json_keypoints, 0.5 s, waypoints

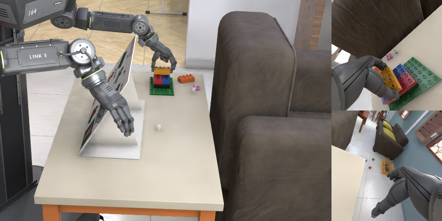R 520 -227 242, 0 0 -100, 100 0 0, 81, tips 13 -10 103, 18 89 104, 3 90 105, -11 90 102, -24 88 86. L 258 529 70, -1 -1 -100, -87 -50 1, 59, tips 13 -2 105, 20 -74 106, 6 -74 105, -9 -36 47, -18 -35 43. Base. Camera 1198 -1279 923, -40 80 -45, 88 47 5
{"right": {"points": [520.4, -227.1, 361.6, 469.8, -227.1, 241.7, 570.4, -227.0, 241.5], "thumb": [12.5, -10.3, 103.3], "index": [17.7, 89.0, 104.3], "middle": [3.3, 89.6, 105.3], "ring": [-10.5, 89.9, 102.2], "little": [-23.7, 87.8, 85.8]}, "left": {"points": [259.3, 529.8, 189.8, 224.0, 509.2, 70.3, 292.4, 548.6, 69.4], "thumb": [12.9, -2.4, 105.0], "index": [19.9, -73.8, 105.6], "middle": [5.5, -74.0, 105.4], "ring": [-8.7, -36.0, 46.9], "little": [-18.1, -34.8, 42.7]}, "base": [0.0, 0.0, 0.000]}

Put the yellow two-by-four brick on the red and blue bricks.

{"right": {"points": [519.9, -227.5, 361.7, 469.5, -227.4, 241.7, 570.1, -227.4, 241.6]}, "left": {"points": [259.2, 529.7, 181.8, 230.7, 513.1, 62.2, 285.7, 544.7, 61.5], "thumb": [14.1, -36.4, 100.0], "index": [18.7, -56.3, 103.8], "middle": [5.1, -57.5, 102.1], "ring": [-9.0, -36.3, 46.5], "little": [-17.6, -34.0, 43.2]}, "base": [0.2, -0.1, 0.000]}
